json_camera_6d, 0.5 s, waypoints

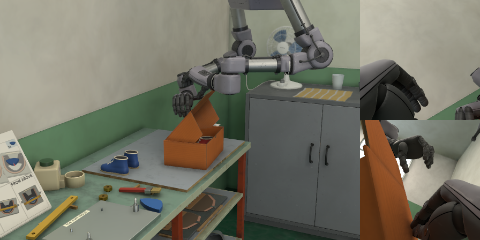R 28 -23 1951, 1 82 -58, -26 -56 -79, 0, tips 14 45 123, 21 53 126, 5 51 126, -11 51 122, -29 52 110. L 49 -135 1830, -41 43 80, 51 84 -18, 43, tips 15 0 125, 21 -58 125, 5 -57 125, -12 -58 122, -31 -59 109. Base. Camera 686, -1 -96 -26
{"right": {"position": [0.028, -0.023, 1.951], "rotation": [0.966, -0.153, -0.206, -0.257, -0.557, -0.790], "gripper": 0.000, "thumb": [0.014, 0.045, 0.123], "index": [0.021, 0.053, 0.126], "middle": [0.005, 0.051, 0.126], "ring": [-0.011, 0.051, 0.122], "little": [-0.029, 0.052, 0.110]}, "left": {"position": [0.049, -0.135, 1.830], "rotation": [0.751, -0.336, 0.568, 0.513, 0.838, -0.183], "gripper": 0.043, "thumb": [0.015, 0.000, 0.125], "index": [0.021, -0.058, 0.125], "middle": [0.005, -0.057, 0.125], "ring": [-0.012, -0.058, 0.122], "little": [-0.031, -0.059, 0.109]}, "base": [0.000, 0.000, 0.000]}

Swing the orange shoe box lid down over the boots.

{"right": {"position": [0.028, -0.023, 1.951], "rotation": [0.967, -0.152, -0.206, -0.256, -0.557, -0.790], "gripper": 0.000, "thumb": [0.016, 0.052, 0.121], "index": [0.020, 0.046, 0.123], "middle": [0.005, 0.048, 0.124], "ring": [-0.011, 0.052, 0.122], "little": [-0.029, 0.053, 0.110]}, "left": {"position": [0.130, -0.139, 1.853], "rotation": [0.545, -0.304, 0.781, 0.549, 0.834, -0.059], "gripper": 0.026, "thumb": [0.015, -0.017, 0.125], "index": [0.022, -0.058, 0.125], "middle": [0.005, -0.057, 0.125], "ring": [-0.012, -0.058, 0.122], "little": [-0.030, -0.059, 0.109]}, "base": [0.000, 0.000, 0.000]}
